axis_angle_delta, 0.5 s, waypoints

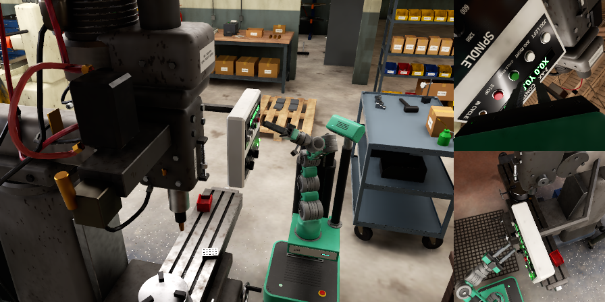R 267 -245 591, 22 -88 42, 79 42 46, 27. Camera 1827 -1 1321, -84 -24 -49, -26 96 -2

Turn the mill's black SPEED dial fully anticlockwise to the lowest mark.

position: -0.1 0.0 -7.1
